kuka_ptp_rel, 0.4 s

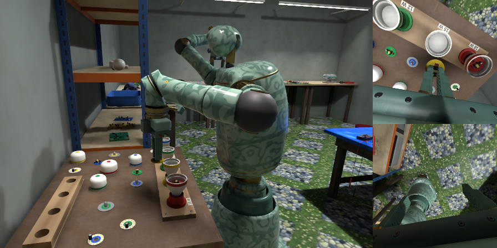R joints 143 19 45 112 1 124 30, 91 -520 337, 0 1 -100, -68 -73 -1, 110. L joints 126 80 -102 125 137 -116 -72, 414 360 127, 1 -1 -100, -41 91 -1, 9. Torso joints 204. Base. Camera 357 1023 411, -4 -96 -27, -100 4 2

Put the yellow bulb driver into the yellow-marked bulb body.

R: PTP_REL {A1 -0.05, A2 -0.03, A3 0.03, A4 0.00, A5 0.00, A6 0.03, A7 0.03}
L: PTP_REL {A1 1.97, A2 2.61, A3 -0.22, A4 8.80, A5 1.79, A6 -0.89, A7 22.29}
L: GRIP(8.2)
